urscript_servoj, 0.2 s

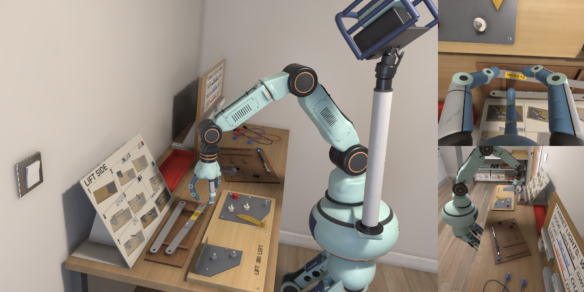R joints -24 29 92 -3 54 -36, 465 216 93, -4 0 -100, 46 89 -2, 47, tips 0 -31 146, 27 15 146, -27 16 146. Torso joints 268. Base. Camera 247 1396 784, 15 -91 -38, -98 -20 9
servoj([-0.4196, 0.5073, 1.6063, -0.0546, 0.9345, -0.6370])
rq_move(171)
set_thumb([0.000, -0.031, 0.146])
set_index([0.027, 0.015, 0.146])
set_middle([-0.027, 0.016, 0.146])
set_torso([0.268])
set_base([0.000, 0.000, 0.0000])

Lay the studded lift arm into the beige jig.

servoj([-0.4553, 0.5738, 1.4902, -0.0499, 0.9814, -0.9216])
set_base([0.000, 0.000, 0.0001])
